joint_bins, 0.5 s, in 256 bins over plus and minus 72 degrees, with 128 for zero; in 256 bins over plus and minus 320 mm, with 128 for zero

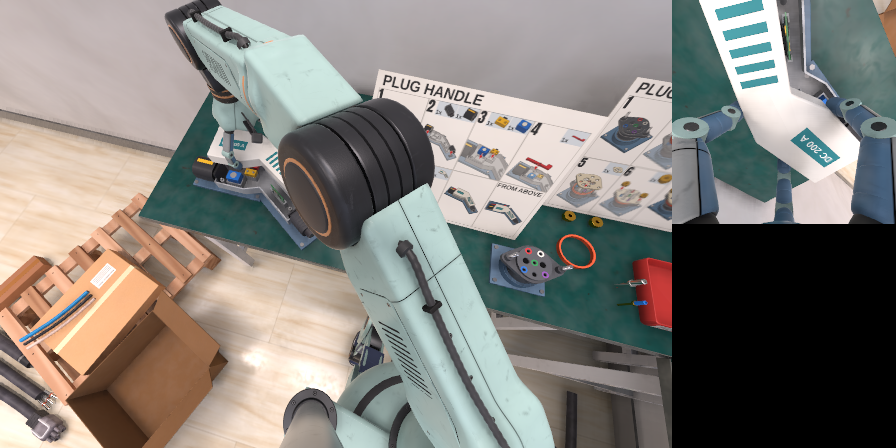R joints -62 50 51 -9 73 -55, 298 586 127, 0 1 -100, -49 87 1, 91, tips 0 -53 147, 52 29 146, -41 24 146. Torso joints 189. Base. Camera 28 236 641, 32 16 -93, 45 -90 0

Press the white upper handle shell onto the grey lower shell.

128 130 129 128 125 128 136 128 128 128 128 128 128 128 128 128 128 128 128 128
